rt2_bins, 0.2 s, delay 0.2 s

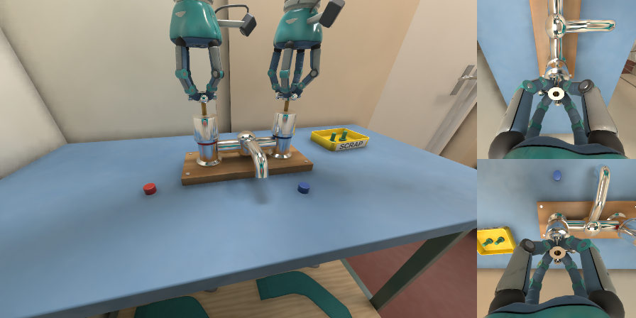R 500 -197 173, 0 -1 -100, 72 70 -1, 18, tips 0 -14 122, 16 0 123, 0 18 123, -15 0 123. L 504 -16 173, 0 1 -100, -73 -69 0, 18, tips 0 15 123, 15 0 123, 0 -16 123, -16 0 122. Base. Camera 165 -18 215, 85 -17 -50, -20 -98 0

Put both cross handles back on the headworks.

0 128 128 128 128 128 128 248 128 128 128 128 128 129 128 128 128 128 128 129 128 128 127 128 128 128 249 128 128 128 128 128 128 127 127 129 128 128 128 128 128 128
